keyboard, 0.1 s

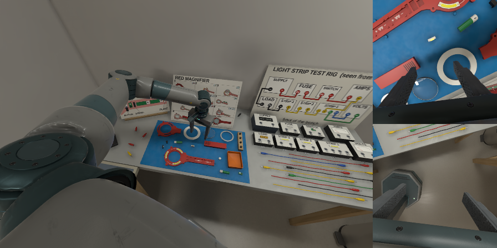R 572 325 19, 0 100 0, 84 0 -55, 128. L 72 695 506, -1 100 -1, -85 0 53, 83. Base. Head 33 50. Camera 756, 0 77 64, 100 0 0

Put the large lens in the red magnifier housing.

L> d15 f4 w9 e2
